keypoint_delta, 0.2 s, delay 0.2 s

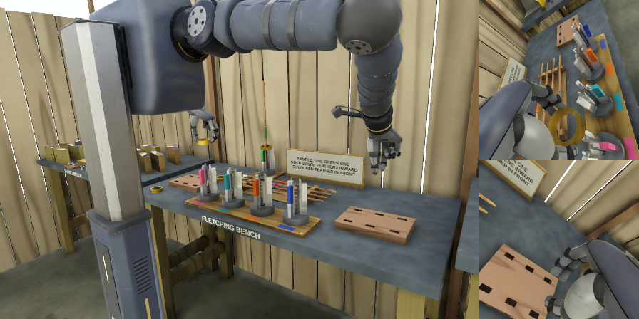R 380 256 834, 0 100 0, 63 0 77, 28, tips 15 26 124, 23 68 125, 7 69 126, -10 40 66, -22 39 59. L -149 197 1162, 0 100 0, -95 0 30, 48, tips 15 -15 124, 24 -78 126, 6 -77 125, -10 -43 56, -22 -42 51. Base. Camera 1221, -2 24 97, 100 6 0

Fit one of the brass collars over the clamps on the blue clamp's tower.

R501501499502500504497500497t500500500r500500500l500500500 L593518428515500494487500507t501488499i499506499m500505499r500500500l500500500 B500500500
